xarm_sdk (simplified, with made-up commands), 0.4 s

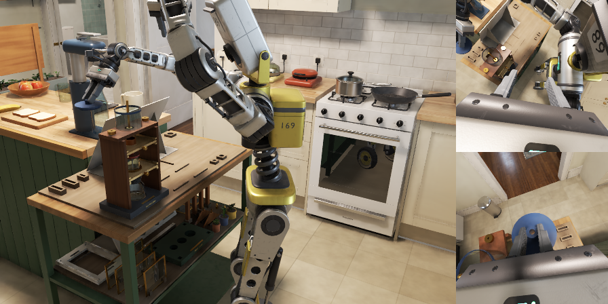R 622 -55 404, 42 56 -71, 80 -60 0, 22. L 285 120 656, -7 -57 -82, -99 13 0, 60. Base. Camera 130 1378 804, 0 -92 -38, -100 0 1
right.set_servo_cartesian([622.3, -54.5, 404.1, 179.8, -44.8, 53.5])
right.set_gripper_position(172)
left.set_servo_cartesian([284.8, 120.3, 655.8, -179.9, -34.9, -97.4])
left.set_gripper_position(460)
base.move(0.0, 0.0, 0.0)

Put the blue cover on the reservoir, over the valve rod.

right.set_servo_cartesian([526.1, -30.8, 466.3, 180.2, -44.7, 60.1])
right.set_gripper_position(0)
left.set_servo_cartesian([284.5, 120.1, 655.9, -179.9, -34.8, -97.5])
